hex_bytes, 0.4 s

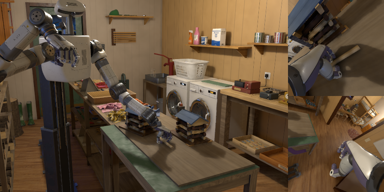R -315 133 1068, 0 100 0, 90 0 -43, 28, tips 16 17 107, 16 77 108, 6 44 74, -10 40 66, -21 39 59. L 129 675 1539, 0 100 -1, -91 0 -42, 17, tips 17 -24 107, 17 -68 108, 6 -44 74, -10 -40 66, -22 -39 60. Base. Camera 685, 0 23 97, 100 0 0

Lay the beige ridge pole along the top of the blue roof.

800800800800800800B498008008008008008008008008008008008008008008007FF800807800800800E7380C7BF7FC80D8427FF800800800800800800800800800800800800
